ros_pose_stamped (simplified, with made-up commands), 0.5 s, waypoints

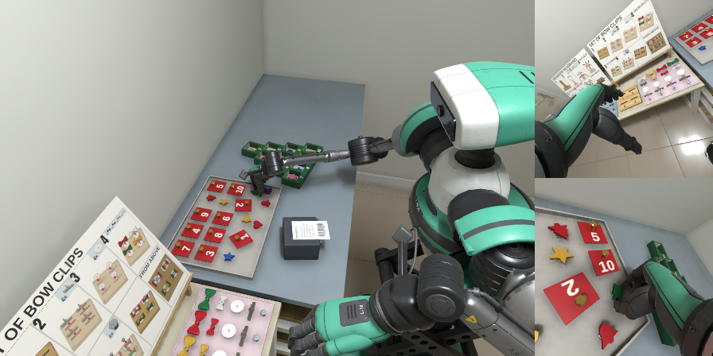R 567 -343 25, 0 0 -100, 51 -86 0, 16, tips 15 25 125, 15 68 126, 6 44 74, -10 40 67, -21 39 60. L 365 379 360, -1 0 -100, -100 1 1, 96, tips 15 12 123, 21 -106 124, 4 -106 125, -13 -107 122, -28 -104 102. Base. Camera 446 653 928, 6 -76 -64, -100 -8 0
right_pose: {position: {x: 0.5670, y: -0.3428, z: 0.0249}, orientation: {x: -0.964, y: -0.266, z: 0.002, w: 0.001}}
right_gripper: {position: 0.0161}
right_thumb: {thumb_x: 0.0150, thumb_y: 0.0251, thumb_z: 0.1245}
right_index: {index_x: 0.0151, index_y: 0.0684, index_z: 0.1256}
right_middle: {middle_x: 0.0065, middle_y: 0.0440, middle_z: 0.0744}
right_ring: {ring_x: -0.0099, ring_y: 0.0401, ring_z: 0.0665}
right_little: {little_x: -0.0215, little_y: 0.0393, little_z: 0.0597}
left_pose: {position: {x: 0.3648, y: 0.3793, z: 0.3602}, orientation: {x: 0.704, y: -0.710, z: -0.002, w: 0.004}}
left_gripper: {position: 0.0960}
left_thumb: {thumb_x: 0.0151, thumb_y: 0.0120, thumb_z: 0.1231}
left_index: {index_x: 0.0211, index_y: -0.1057, index_z: 0.1242}
left_middle: {middle_x: 0.0040, middle_y: -0.1062, middle_z: 0.1253}
left_ring: {ring_x: -0.0125, ring_y: -0.1069, ring_z: 0.1215}
left_little: {little_x: -0.0281, little_y: -0.1044, little_z: 0.1022}
base: {forward: 0.0000, left: 0.0000, turn_left: 0.000}

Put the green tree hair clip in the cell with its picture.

right_pose: {position: {x: 0.5670, y: -0.3428, z: 0.0250}, orientation: {x: -0.964, y: -0.266, z: 0.002, w: 0.001}}
right_gripper: {position: 0.0000}
right_thumb: {thumb_x: 0.0150, thumb_y: 0.0319, thumb_z: 0.1239}
right_index: {index_x: 0.0151, index_y: 0.0614, index_z: 0.1257}
right_middle: {middle_x: 0.0065, middle_y: 0.0439, middle_z: 0.0724}
right_ring: {ring_x: -0.0099, ring_y: 0.0401, ring_z: 0.0645}
right_little: {little_x: -0.0210, little_y: 0.0385, little_z: 0.0594}
left_pose: {position: {x: 0.3649, y: 0.3792, z: 0.3605}, orientation: {x: 0.704, y: -0.710, z: -0.002, w: 0.004}}
